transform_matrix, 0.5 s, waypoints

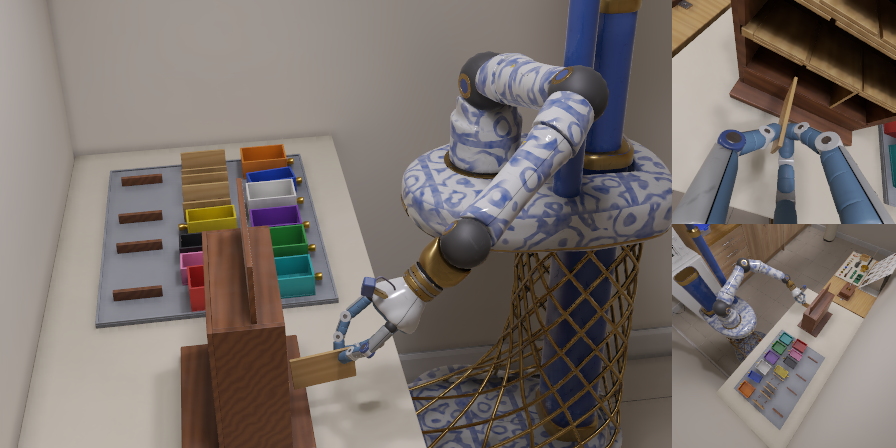R 406 524 909, 74 5 -67, -2 -100 -9, 0, tips 0 -11 146, 7 3 146, -3 5 142. Base. Camera 543 1784 1871, -9 -86 -50, -99 12 -3
matrix: 0.674 -0.017 0.739 0.406 -0.080 -0.996 0.050 0.524 0.735 -0.092 -0.672 0.909; gripper: 0.000; thumb: 0.000 -0.011 0.146; index: 0.007 0.003 0.146; middle: -0.003 0.005 0.142
base: 0.000 0.000 0.000

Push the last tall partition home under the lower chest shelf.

matrix: 0.771 0.021 0.636 0.385 -0.197 -0.943 0.270 0.471 0.606 -0.333 -0.723 0.918; gripper: 0.016; thumb: -0.002 0.012 0.132; index: -0.014 -0.014 0.128; middle: 0.014 -0.008 0.127
